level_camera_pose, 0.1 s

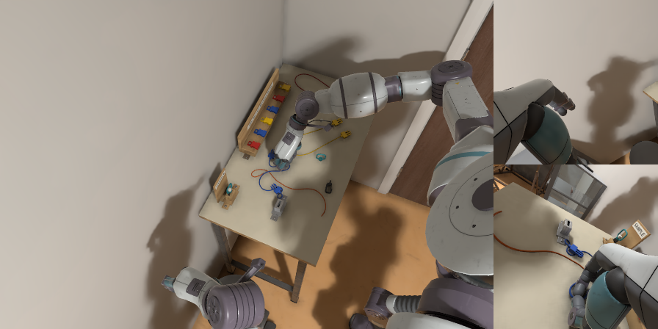R 81 1347 774, -2 100 1, -68 0 -74, 0, tips 24 49 134, 28 65 135, 8 54 91. L -155 1000 221, 0 100 0, 90 0 -44, 119, tips 21 14 152, 30 -130 154, 6 -130 154. Base. Camera 2130, -4 87 50, 100 5 0
R520837444498600501432500426000t500500500i500500500m500500500 L461750305500600500590500456119t500500500i500500500m500500500 B500500500

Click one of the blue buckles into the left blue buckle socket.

R525836439498600501433499426000t501507496i501495497m500500496
